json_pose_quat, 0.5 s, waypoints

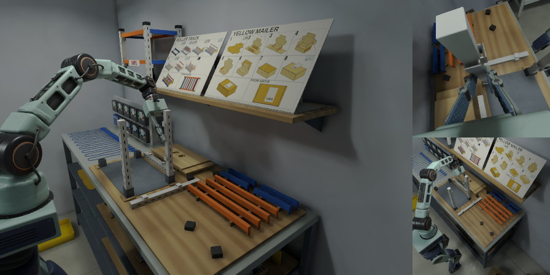R 574 154 236, 0 -63 -77, -100 0 0, 24. Base. Camera 70 -777 568, 59 75 -30, 79 -62 1
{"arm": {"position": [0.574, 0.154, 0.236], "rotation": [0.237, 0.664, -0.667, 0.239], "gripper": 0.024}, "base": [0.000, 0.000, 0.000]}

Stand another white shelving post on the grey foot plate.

{"arm": {"position": [0.574, 0.154, 0.223], "rotation": [0.238, 0.663, -0.667, 0.244], "gripper": 0.013}}
